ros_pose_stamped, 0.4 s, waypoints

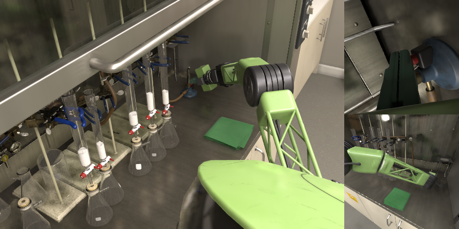R 1254 105 946, 69 54 -49, -38 -30 -87, 0. Base. Camera -178 390 1823, 80 -11 -59, -16 -99 -4
pose: {position: {x: 1.2537, y: 0.1054, z: 0.9457}, orientation: {x: -0.776, y: 0.375, z: -0.222, w: 0.456}}
gripper: {position: 0.0000}
base: {forward: 0.0000, left: 0.0000, turn_left: 0.000}

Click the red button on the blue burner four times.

pose: {position: {x: 1.2539, y: 0.1055, z: 0.9454}, orientation: {x: -0.779, y: 0.378, z: -0.218, w: 0.451}}
gripper: {position: 0.0005}
